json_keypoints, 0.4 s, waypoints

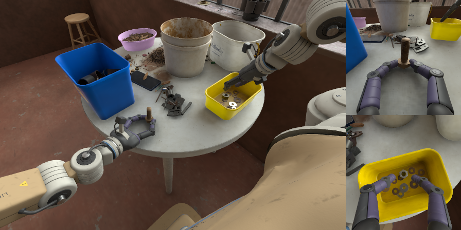R 315 -521 75, 49 -11 -86, -29 -96 -4, 35, tips 0 -26 146, 0 26 146. L 430 -216 14, 30 -92 -26, -95 -32 3, 20, tips 0 19 145, 0 -17 145. Camera 107 -54 449, 50 -42 -76, -65 -76 0
{"right": {"points": [255.7, -507.1, 178.8, 322.6, -494.1, 76.2, 306.6, -547.1, 74.0], "thumb": [0.0, -26.1, 145.8], "index": [0.0, 25.9, 146.4]}, "left": {"points": [394.7, -105.9, 45.3, 411.5, -222.5, 14.9, 449.2, -210.0, 13.6], "thumb": [0.0, 19.5, 145.3], "index": [0.0, -16.8, 145.3]}}

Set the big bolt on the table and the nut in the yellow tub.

{"right": {"points": [221.6, -499.9, 251.4, 288.0, -486.9, 148.6, 272.0, -539.6, 146.3], "thumb": [0.0, -26.2, 145.8]}, "left": {"points": [393.8, -106.9, 41.5, 417.9, -221.1, 10.9, 441.2, -213.3, 10.1], "thumb": [0.0, -1.8, 136.1], "index": [0.0, 14.3, 129.2]}}
